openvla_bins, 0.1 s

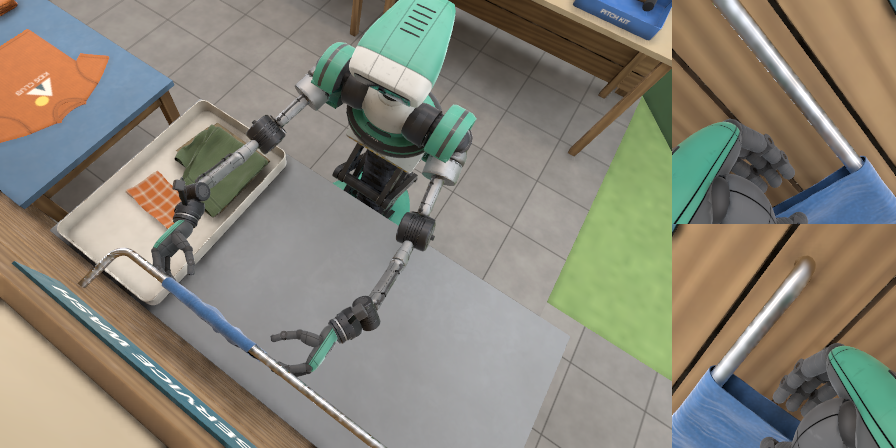R -363 117 888, 48 81 -32, -87 42 -24, 32, tips 15 23 125, 21 70 126, 4 70 125, -12 71 122, -27 73 109. L -132 273 831, -99 -12 -2, 10 -91 40, 31, tips 15 -24 125, 21 -70 125, 4 -70 125, -12 -71 121, -28 -73 109. Base. Camera 1234, 6 -41 -91

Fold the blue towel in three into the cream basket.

130 130 127 128 128 128 85 128 128 128 128 128 128 128 128 128 128 128 128 128 128 128 125 126 129 128 128 127 84 128 128 128 128 128 128 128 128 128 128 128 128 128 128 128 128 128 128
